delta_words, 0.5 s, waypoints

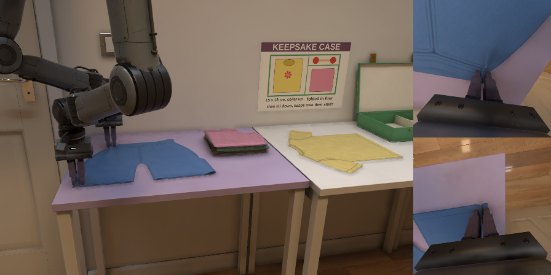R -368 441 864, 0 100 0, -97 0 -25, 11. L -353 440 1164, 0 100 0, -97 1 -25, 11. Base. Camera 455, 0 33 94, 100 -1 0

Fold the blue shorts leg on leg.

R right 7 down 2 close 3 L right 5 down 2 away 1 close 3 B500500500
